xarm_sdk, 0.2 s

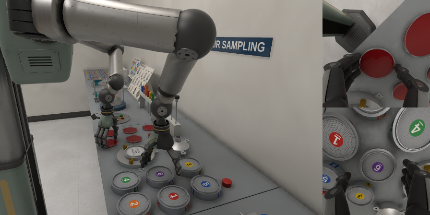R 401 -184 63, 1 -1 -100, -66 75 -1, 123, tips 0 -71 145, 23 69 147, 0 69 147, -23 69 147. L 250 171 20, -2 -1 -100, 73 69 -2, 84, tips 0 53 145, 23 -43 146, 0 -48 146, -23 -45 147. Base. Camera 152 -817 527, 34 88 -32, 93 -36 2
right.set_servo_cartesian([400.8, -183.5, 62.6, -179.2, 0.2, -138.8])
right.set_gripper_position(828)
right.move_thumb(0.0, -71.2, 144.8)
right.move_index(23.0, 69.4, 146.8)
right.move_middle(0.0, 69.4, 146.8)
right.move_ring(-23.0, 69.4, 146.8)
left.set_servo_cartesian([249.8, 170.5, 20.3, -178.7, -0.5, 133.3])
left.set_gripper_position(565)
left.move_thumb(0.0, 53.1, 145.1)
left.move_index(23.0, -43.1, 146.3)
left.move_middle(0.0, -48.4, 146.2)
left.move_ring(-23.0, -45.2, 146.8)
base.move(0.0, 0.0, 0.0)

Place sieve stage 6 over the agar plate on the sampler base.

right.set_servo_cartesian([400.8, -183.5, 62.7, -179.2, 0.3, -138.7])
right.set_gripper_position(827)
right.move_thumb(0.0, -71.3, 144.8)
right.move_index(23.0, 69.3, 146.1)
right.move_middle(0.0, 69.3, 146.1)
right.move_ring(-23.0, 69.3, 146.1)
left.set_servo_cartesian([249.5, 170.8, 21.0, -178.7, -0.5, 133.3])
left.set_gripper_position(454)
left.move_thumb(0.0, 41.0, 145.1)
left.move_index(23.0, -36.1, 146.3)
left.move_middle(0.0, -38.9, 146.2)
left.move_ring(-23.0, -37.9, 146.8)
base.move(0.0, -0.1, 0.0)
